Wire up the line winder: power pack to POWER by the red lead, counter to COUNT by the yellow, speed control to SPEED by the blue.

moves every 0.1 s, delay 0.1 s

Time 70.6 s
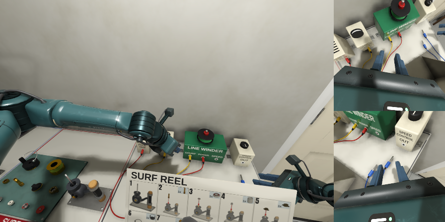C534 R590630319464573558585500552034e632559222 L508599331545583532561497421029e409541312

R491505500497512498500 L507478479492517498500
R492504500497512499500 L507480478491517497500
R493503501498511499500 L507481477491516497500
R495503500499508499500 L507482476490515496500
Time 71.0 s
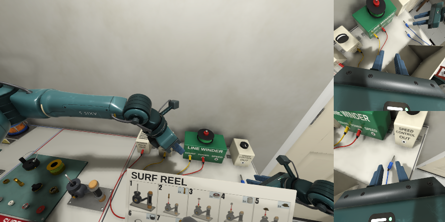C534 R585632319478577560594500535034e630568223 L511588320554584508536485408029e407536310

R499501500499504500500 L507484476489515495500
L506486476489514495500
L507488475489514494500
L507490474488513493500
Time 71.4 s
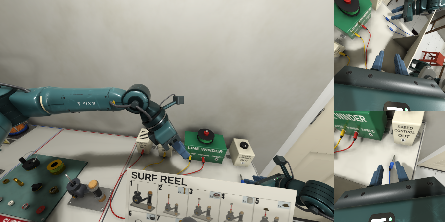C534 R585633319481578560595500530034e630569223 L514581310559579483514469406029e407540311

L508492474488513493500
L508496476490512493500
L509500479491510494500
L507502486494507496500
